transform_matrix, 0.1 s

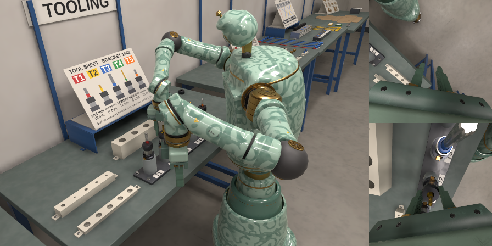R 426 31 964, 0 0 -100, -98 19 0, 40. L 368 456 1064, 0 0 -100, 0 100 0, 30. Base. Camera 367 1116 1602, -2 -88 -48, -100 5 -4
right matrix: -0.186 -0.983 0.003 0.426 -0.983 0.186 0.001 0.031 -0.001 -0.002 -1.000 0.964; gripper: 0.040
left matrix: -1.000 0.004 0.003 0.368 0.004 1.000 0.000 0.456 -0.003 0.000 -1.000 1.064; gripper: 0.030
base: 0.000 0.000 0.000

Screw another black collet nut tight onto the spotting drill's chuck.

right matrix: -0.288 -0.958 0.011 0.427 -0.958 0.288 -0.001 0.031 -0.002 -0.011 -1.000 0.964; gripper: 0.030
